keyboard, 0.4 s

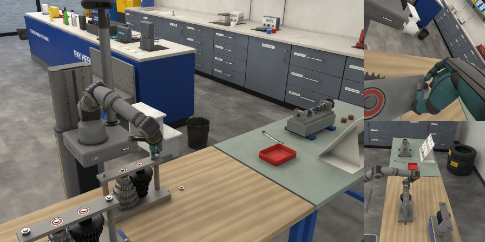R -105 727 1243, 0 100 0, 24 0 97, 16, tips 14 19 90, 14 59 91, 6 36 63. Base. Camera 1733, 0 41 91, 100 0 0

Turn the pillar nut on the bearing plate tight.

> f3 q1 x7 thumb 0 5 0 index 0 -7 0
